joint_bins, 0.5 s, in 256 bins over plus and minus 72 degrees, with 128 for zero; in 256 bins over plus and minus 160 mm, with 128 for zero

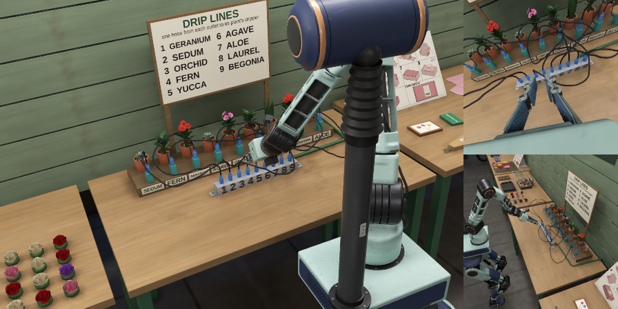R joints 33 24 54 139 49 -38 -44, 543 81 160, 76 -2 -65, -3 -100 -1, 22. Torso joints 329. Base. Camera -688 583 984, 81 -28 -52, -37 -93 -8

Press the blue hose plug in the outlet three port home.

102 166 114 115 115 85 139 40 128 128 128 128
